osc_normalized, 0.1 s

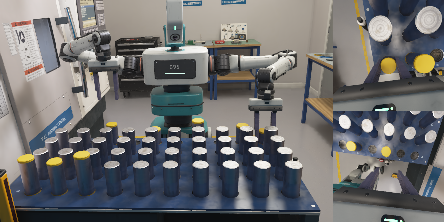R 345 -290 193, 0 0 -100, 0 -100 0, 70. L 420 385 24, 17 0 -99, 0 -100 0, 50. Camera 1624 85 579, -94 -9 -34, -8 100 -4

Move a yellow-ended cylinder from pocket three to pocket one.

[0.000, 0.000, 0.000, 0.000, 0.000, 0.000, -0.09, 0.000, 0.000, 0.000, 0.000, 0.000, 0.000, -0.09]
